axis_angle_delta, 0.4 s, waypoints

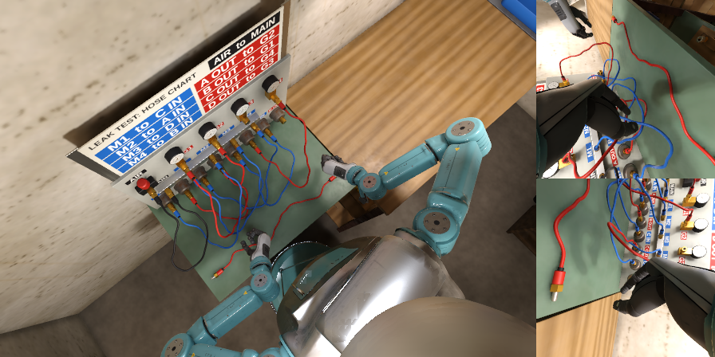R 371 -304 969, 50 -50 -71, 73 68 3, 8, tips 15 30 125, 15 63 126, 6 44 74. L 344 107 961, 65 30 -70, -34 94 9, 9, tips 15 -30 124, 15 -64 126, 6 -44 75. Base. Camera 236 106 2104, 19 -16 -97, -64 -77 0

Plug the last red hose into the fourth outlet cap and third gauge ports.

right position: -4.8 3.2 -6.4; rotation: 0.02 -0.03 -1.00 24.3; gripper: 0.8; thumb: 0.0 0.0 0.0; index: 0.0 0.0 0.0; middle: 0.0 0.0 0.0
left position: -0.6 9.9 -3.0; rotation: -0.13 -0.13 0.98 25.0; gripper: 0.9; thumb: 0.0 0.0 0.0; index: 0.0 0.0 0.0; middle: 0.0 0.0 0.0
base: 0.0 0.0 0.0
